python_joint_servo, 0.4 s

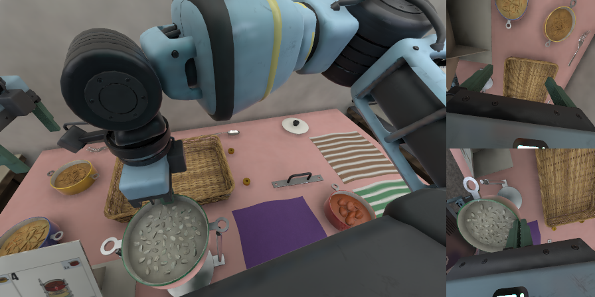R joints 131 11 -90 111 109 -87 15, 343 21 1088, 1 1 -100, 99 -11 1, 3. L joints 128 43 -92 89 -78 100 -53, 530 261 1112, 0 1 -100, 99 -16 0, 110. Torso joints 451. Base. Head -18 46. Camera 164 -25 1367, 66 -22 -72, -31 -95 0
right.servo_j([2.288, 0.199, -1.564, 1.935, 1.905, -1.517, 0.263])
right.gripper.move(0.003)
left.servo_j([2.227, 0.755, -1.599, 1.553, -1.369, 1.747, -0.919])
left.gripper.move(0.110)
torso.move(0.451)
base.move(0.000, 0.000, 0.000)
head.move(-0.316, 0.800)

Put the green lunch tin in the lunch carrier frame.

right.servo_j([2.271, 0.191, -1.571, 1.936, 1.899, -1.508, 0.271])
right.gripper.move(0.000)
